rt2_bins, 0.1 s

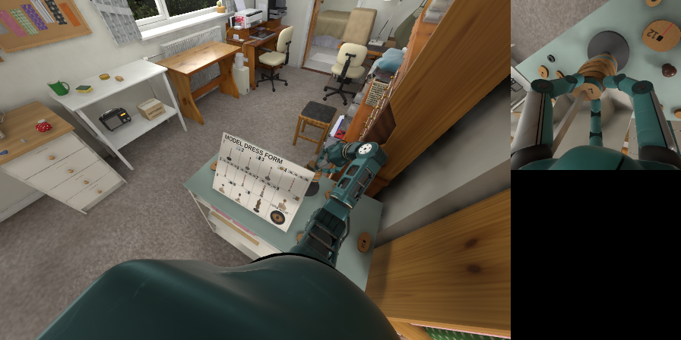R 643 45 949, 2 36 -93, -83 -51 -21, 39, tips 0 -30 152, 19 11 151, -28 16 153. Base. Head 32 52. Camera 94 40 1532, 52 32 -79, 53 -85 0

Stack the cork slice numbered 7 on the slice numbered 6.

0 128 128 127 128 128 128 213 128 128 128 128 128 128 128 128 128 128 128 128 128 128
